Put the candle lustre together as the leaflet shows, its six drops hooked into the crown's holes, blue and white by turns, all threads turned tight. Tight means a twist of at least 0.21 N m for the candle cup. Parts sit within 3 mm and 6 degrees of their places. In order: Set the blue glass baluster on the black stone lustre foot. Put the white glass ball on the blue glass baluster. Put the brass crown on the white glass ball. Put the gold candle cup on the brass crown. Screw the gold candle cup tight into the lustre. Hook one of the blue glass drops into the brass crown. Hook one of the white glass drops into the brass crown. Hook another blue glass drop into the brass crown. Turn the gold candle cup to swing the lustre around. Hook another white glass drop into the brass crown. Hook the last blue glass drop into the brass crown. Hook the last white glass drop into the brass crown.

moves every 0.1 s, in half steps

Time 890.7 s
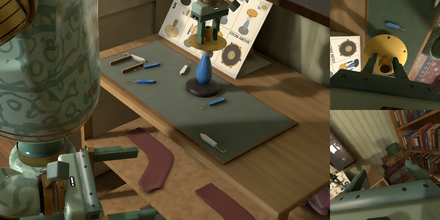C535 R498645409595507531529525408110e376632409 L537689622500600499420500440044e491582642

L500500500500500500460
L500500500500500500490
L500500500500500500490
L500500500500500500490
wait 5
L500502500
hold
hold
L500502500498500500515
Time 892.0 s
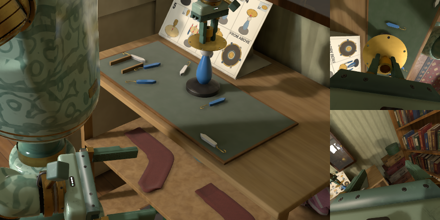C535 R498645409595507531529525408110e376632409 L537689622500600499420500440029e491582642

hold
L500500500
hold
hold
L498500500500500498460
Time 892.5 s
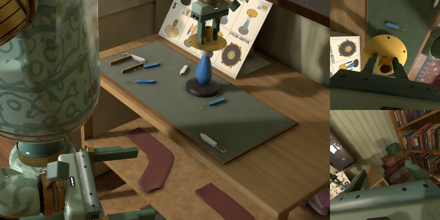C535 R498645409595507531529525408110e376632409 L537689621500600499420499440042e491582642

L500500500500500498460
L500500500500500500471
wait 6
L498502500
hold
hold
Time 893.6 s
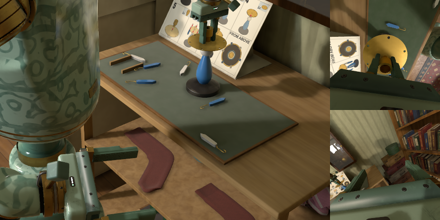C535 R498645409595507531529525408110e376632409 L537689621501600499420500440029e491582643

L500502500500500500515
hold
L500500502
hold
L498500500500500500460
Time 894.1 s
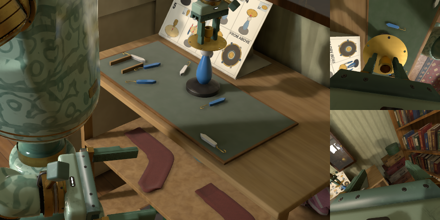C535 R498645409595507531529525408110e376632409 L537689622501600499420500440044e491582643

L498500500500500500460
L500500500500500500460
L500500500500500500490
L500500500500500500490
L500500500500500500490
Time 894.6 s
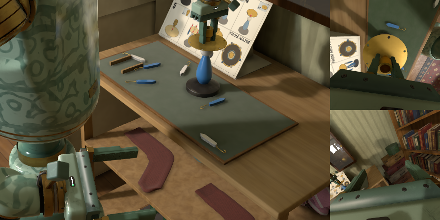C535 R498645409595507531529525408110e376632409 L537689622500600499420500440029e491582643

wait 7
L502500500
hold
hold
hold
L502502500
hold
hold
hold
L500502500500500500515
hold
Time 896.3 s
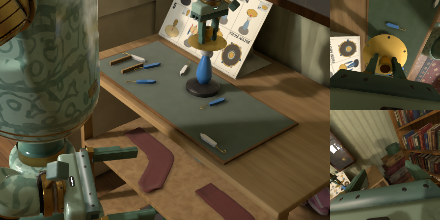C535 R498645409595507531529525408110e376632409 L537689621500600499420500440044e491582643

L500500500
L500500500
L500500500500500500460
L500500500500500500460
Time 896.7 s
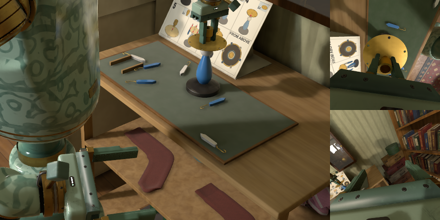C535 R498645409595507531529525408110e376632409 L537689621500600499420500440029e491582642

L500500500500500500470
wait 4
L500502500
hold
hold
L500502500500500500515
hold
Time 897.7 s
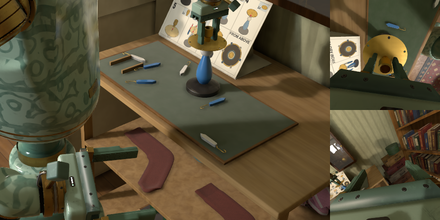C535 R498645409595507531529525408110e376632409 L537689621500600499420500440044e491582642

L500500500
hold
L500500500500500500460
L500500500500500500460
L500500500500500500470
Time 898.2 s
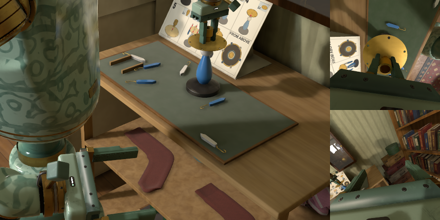C535 R498645409595507531529525408110e376632409 L537689621500600499420500440029e491582642

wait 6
L500502500
hold
hold
L500502502500500500515
hold
hold
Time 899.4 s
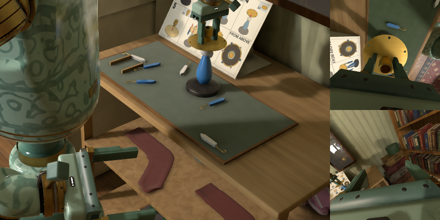C535 R498645409595507531529525408110e376632409 L537689622500600499420500440044e491582642

hold
L500500500500500500460
L500500500500500500460
L498502500500500500465
L500502500
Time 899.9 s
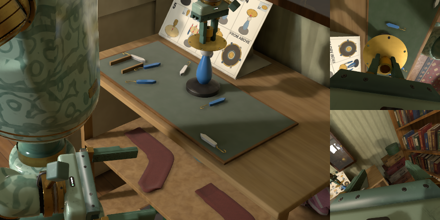C535 R498645409595507531529525408110e376632409 L537689621500600499420500440029e491582642

hold
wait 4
L500502500500500500515
hold
hold
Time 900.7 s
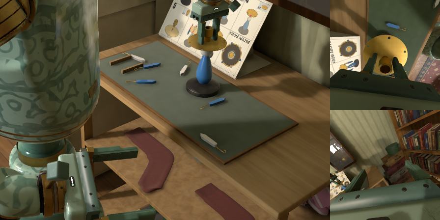C535 R498645409595507531529525408110e376632409 L537689621500600499420500440044e491581642

hold
L498500500500500500460
L500500500500500500460
L500502500500500500468
hold
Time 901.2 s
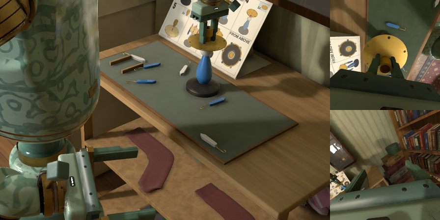C535 R498645409595507531529525408110e376632409 L537689621500600499420500440029e492581642

hold
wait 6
L500502500500500500515
hold
hold
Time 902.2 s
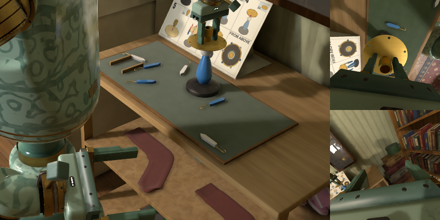C535 R498645409595507531529525408110e376632409 L537689621500600499420500440044e492581642

hold
L500500500500500500460
L500500500498500500460
L500500500498500500471
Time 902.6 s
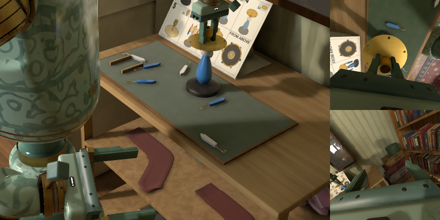C535 R498645409595507531529525408110e376632409 L537689621500600499420499440029e491581642

hold
L500500502500500500500
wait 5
L500502500
hold
hold
L500502502500500500515
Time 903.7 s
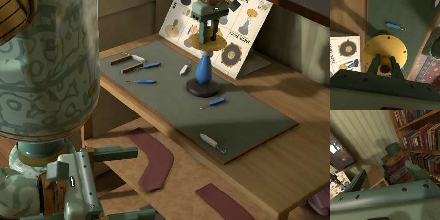C535 R498645409595507531529525408110e376632409 L537689621500600499420500440034e491582642

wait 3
L498500500500500500460
L498500500500500500460
L500500500500500500460
hold
hold
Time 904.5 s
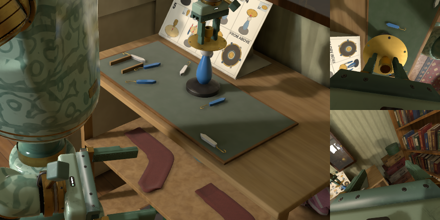C535 R498645409595507531529525408110e376632409 L537689621500600499420500440044e491581642

hold
L500500500500500500490
L500500500500500500490
L500500500500500500490
hold
hold
L500502500
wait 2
L500502500500500500515
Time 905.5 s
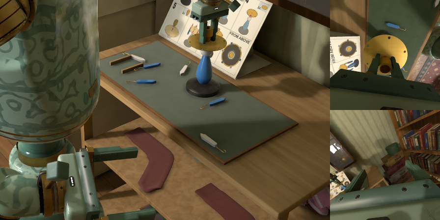C535 R498645409595507531529525408110e376632409 L537689621500600499420500440029e492581642

hold
hold
hold
L500500500500500500460
L500500500500500500460
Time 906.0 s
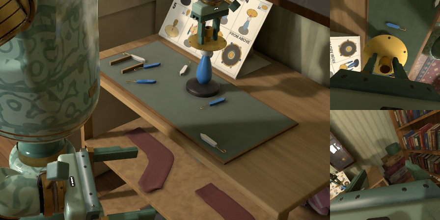C535 R498645409595507531529525408110e376632409 L537689621500600499420500440036e492581642

L500500500500500500465
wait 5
L500502502
hold
hold
hold
L500502500500500500515
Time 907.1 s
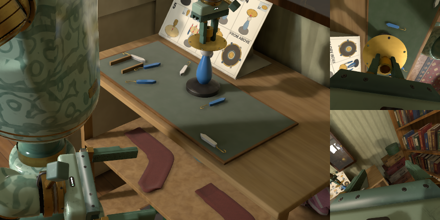C535 R498645409595507531529525408110e376632409 L537689621500600499420500440029e492581642

hold
hold
hold
L498500502500500500460
L498500502500500500460
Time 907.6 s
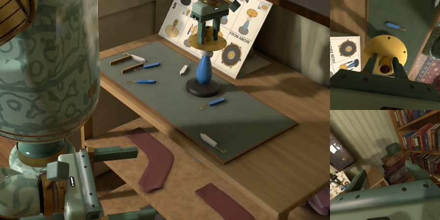C535 R498645409595507531529525408110e376632409 L537689621500600499420500440039e492581642

L500500500500500500461
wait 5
L500502500
hold
hold
L500502500498500500515
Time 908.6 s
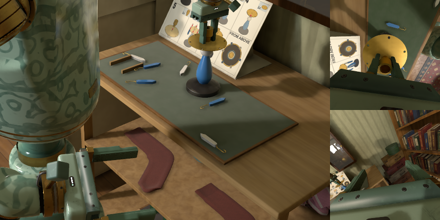C535 R498645409595507531529525408110e376632409 L537689621500600500420500440029e492581642

hold
hold
hold
L500500500500500500460
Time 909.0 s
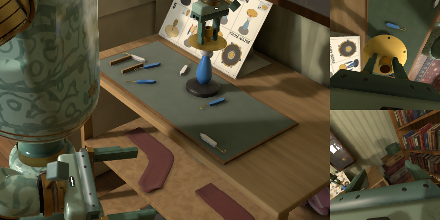C535 R498645409595507531529525408110e376632409 L537689621500600499420499440044e491582642

L500500500500500500460
L500502500500500500465
hold
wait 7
L500502502500500500515
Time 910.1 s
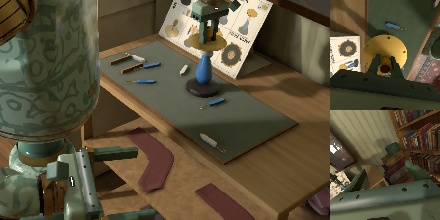C535 R498645409595507531529525408110e376632409 L537689621500600499420499440029e492581642

hold
hold
L498500500
L498500500500500500460
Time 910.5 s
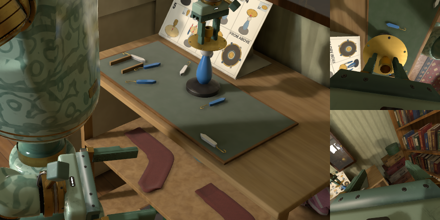C535 R498645409595507531529525408110e376632409 L537689621500600499420500440044e491581642

L500500500500500500460
L500500500500500500464
hold
L500500500
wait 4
L500502500
hold
hold
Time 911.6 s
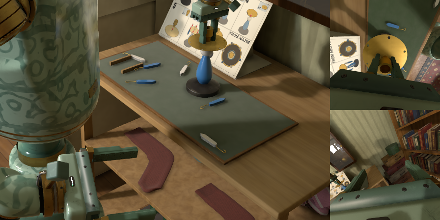C535 R498645409595507531529525408110e376632409 L537689621500600499420500440029e492581642

L500502500500500500515
hold
hold
hold
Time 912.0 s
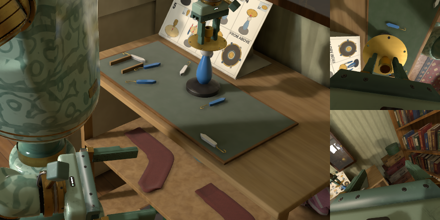C535 R498645409595507531529525408110e376632409 L537689621500600499420500440044e492581642

L500500500500500500460
L500500500500500500460
L500500500500500500460
L500500500500500500490
L500500500500500500490
L500500500500500500490
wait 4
L500502500
hold
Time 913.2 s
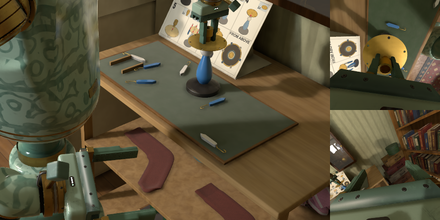C535 R498645409595507531529525408110e376632409 L537689621500600499420500440029e492581642

hold
L500502500500500500515
hold
hold
hold
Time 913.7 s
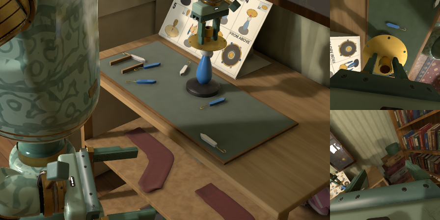C535 R498645409595507531529525408110e376632409 L537689621500600499420500440044e492581642

L500500502500500500460
L500500502500500500460
L498500500500500500470
hold
hold
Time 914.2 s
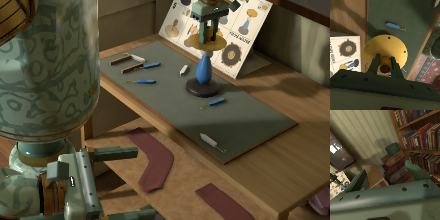C535 R498645409595507531529525408110e376632409 L537689621500600499420500440029e492581642

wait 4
L500502500
hold
hold
hold
L500502502498500500515
hold
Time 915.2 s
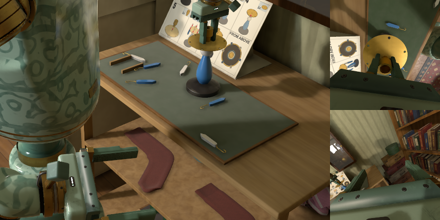C535 R498645409595507531529525408110e376632409 L537689621500600499420499440037e492581642

hold
hold
L500500500500500500460
L500500500500500500460
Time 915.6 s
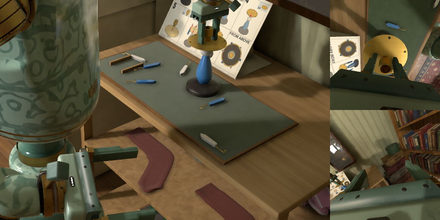C535 R498645409595507531529525408110e376632409 L537689621500600499420499440030e491582642

L500502500500500500470
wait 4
L500502500
hold
hold
L500502500500500500515
hold
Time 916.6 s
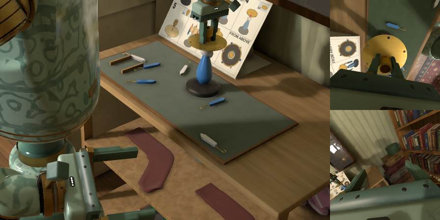C535 R498645409595507531529525408110e376632409 L537689621500600499420499440031e492581642

hold
hold
L500500502500500500460
L500500502500500500460
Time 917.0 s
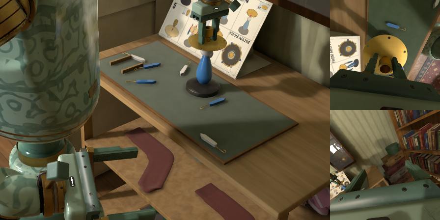C535 R498645409595507531529525408110e376632409 L537689621500600499420499440029e492581642

L500502500500500500461
hold
hold
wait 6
L500502500500500500515
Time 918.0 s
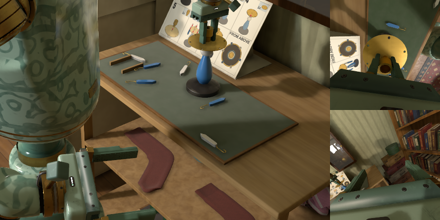C535 R498645409595507531529525408110e376632409 L537689621500600499420500440029e492581642

hold
hold
hold
L500500500500500500460
L500500500500500500460
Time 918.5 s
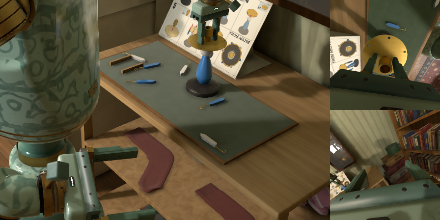C535 R498645409595507531529525408110e376632409 L537689621500600499420500440042e492581642

L500500500500500500460
L500500500500500500490
L500500500500500500490
L500500500500500500490
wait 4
L500502500
hold
hold
L500502500500500500515
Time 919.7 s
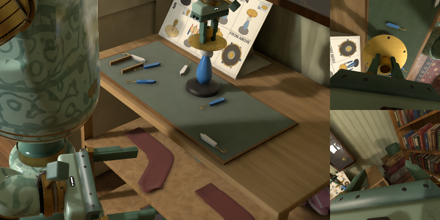C535 R498645409595507531529525408110e376632409 L537689621500600499420500440029e492581642

hold
hold
hold
L500500500498500500460
L500500500498500500460
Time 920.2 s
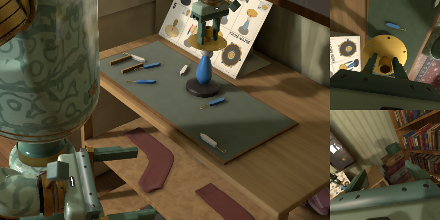C535 R498645409595507531529525408110e376632409 L537689621500600499420499440044e492581642

L500500500500500498460
L498502502500500500490
L500502502500500500490
L498502502500500500490
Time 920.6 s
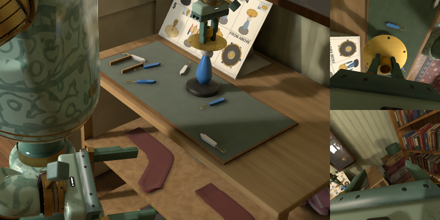C535 R498645409595507531529525408110e376632409 L537689621500600499420500440029e492581642

hold
hold
hold
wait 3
L498502502500500500515
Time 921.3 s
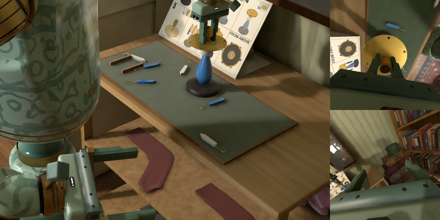C535 R498645409595507531529525408110e376632409 L537689621500600499420499440029e491581642

hold
L500500500
hold
L500500500500500500460
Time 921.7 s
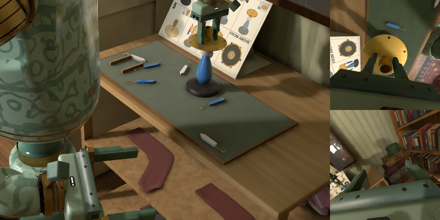C535 R498645409595507531529525408110e376632409 L537689621500600499420499440044e491581642

L500500500500500500460
L500500500500500500460
L500500500500500500490
L500500500500500500490
L500500500500500500490
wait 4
L500502500
hold
hold
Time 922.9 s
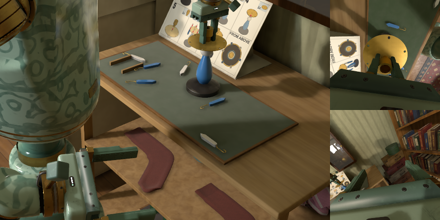C535 R498645409595507531529525408110e376632409 L537689621500600499420500440029e492581642

L500502500500500500515
hold
hold
hold
L498500500500500500460
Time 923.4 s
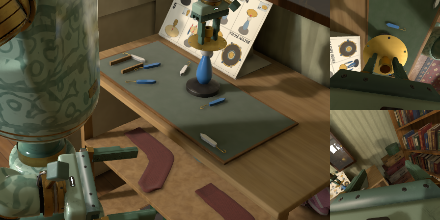C535 R498645409595507531529525408110e376632409 L537689621500600499420500440044e492581642

L498500500500500500460
L500500500500500500468
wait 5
L500502500
hold
hold
L500502500500500500515
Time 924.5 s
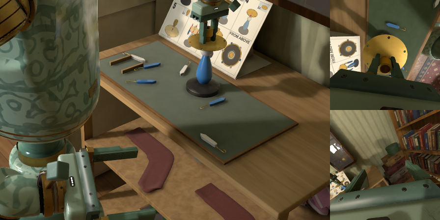C535 R498645409595507531529525408110e376632409 L537689621500600499420500440029e492581642

hold
hold
hold
L500500500500500500460
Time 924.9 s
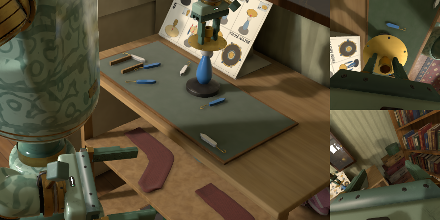C535 R498645409595507531529525408110e376632409 L537689621500600499420500440044e492581642

L500500500500500500460
L500500500500500500461
hold
hold
hold
L500502502
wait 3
L500502500500500500515
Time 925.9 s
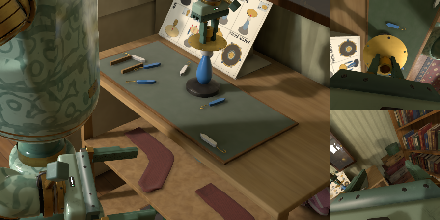C535 R498645409595507531529525408110e376632409 L537689621500600499420500440029e492581642

hold
hold
hold
L498500502500500500460
